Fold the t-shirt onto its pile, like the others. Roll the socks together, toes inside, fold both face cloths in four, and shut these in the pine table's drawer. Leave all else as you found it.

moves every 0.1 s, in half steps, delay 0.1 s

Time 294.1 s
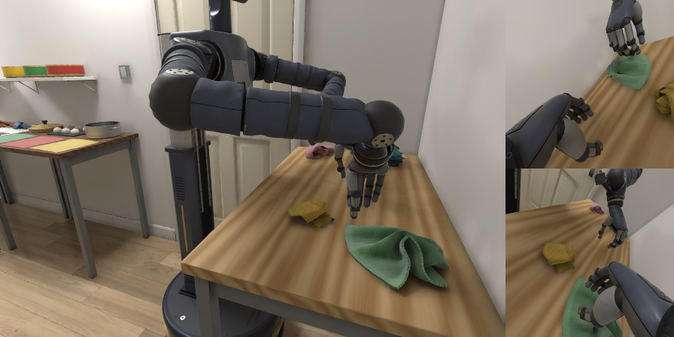C519 R549566381500600500530500595034t515522624i521571625m504572625r487572622l472574609e468507359 L570570441515597481438524575048t515484624i521422625m504422625r487421622l472419609e578509541

E476476
hold
hold
hold
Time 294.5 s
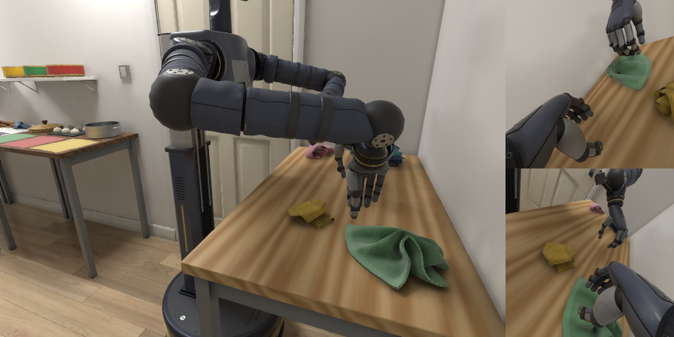C519 R549566381500600500530500595034t515522624i521571625m504572625r487572622l472574609e468507359 L570570441515597481438524575048t515484624i521422625m504422625r487421622l472419609e578509541

hold
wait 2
R511504475502512499500t500501500i500499500m500499500r500499500l500499500 L490502464503494503500t500498500i500501500m500502500r500502500l500501500
R520506449502524499500t500503500i500498500r500498500l500498500 L482506429505488506500t500495500i500502500m500501500r500504500l500504500
R522510437502528499500t500501500m500498500 L478508412508486506500t501484498i499508499m500504499e482508395
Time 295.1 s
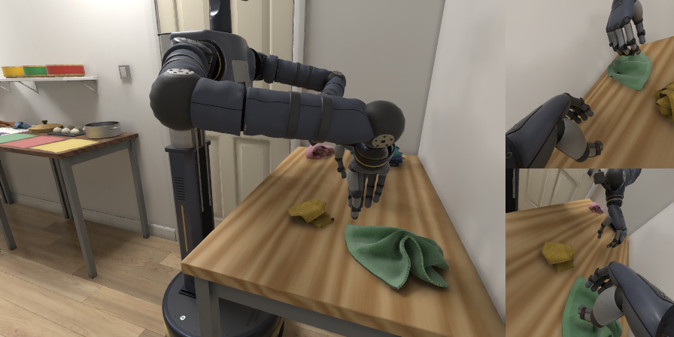C519 R550566379500600500534500594034t515522624i521571625m504571625r487572622l472574609e468508359 L569570439514597482437523574047t515484624i521422625m504422625r487422622l472419609e578510538

R524510438502528499500t500505500i500498500r500498500 L478508412508486506500t500496500i500505500m500505500r500505500l500505500e476502397
R523508444502526499500t500499500i501500500m499500500 L477504414508488506500t500499500i500504500e467506399
R524506445502526499500t500504499i500498499m500499499r500499500l500499500 L478504419506488508500t499502501i500503501m500504501r500505500l500505500
R523506444502528499500t500499500i500501500m500499500 L478506419505486506500t500499500i500501500m500500501r500503500e449536415
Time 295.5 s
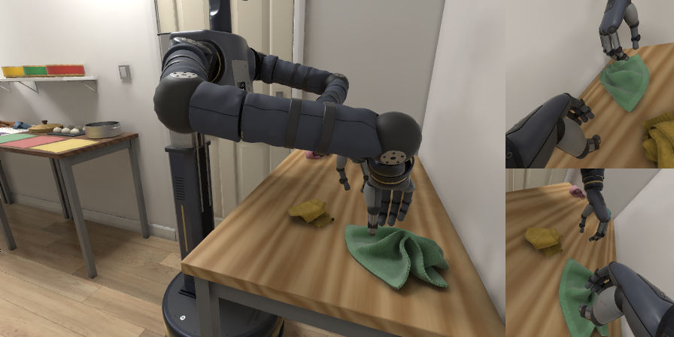C519 R555569366501600502553498585029t515526624i521569625m504570625r487570622l472572609e470509360 L564572419511599490429515569034t515476624i521428625m504427625r487427622l472425609e573511515

R520510444502528499500t500504500i500498500r500499500l500498500 L480508420507486505500t501489498i500504499m500502499r500503500l500503500e438554424
R515518459500520497500t500499501i500500501m500499501 L484512440504492505500t500498500i500502500m500503500r500501500e451540445
R508524478500512497500t500504500i500498500m500499500 L492516465503496503500t500496499i500503500m500503499r500501500l500501500
R507526489499508498500t500499500m500499500 L496518477501496502500t499504501i500500501m500502500
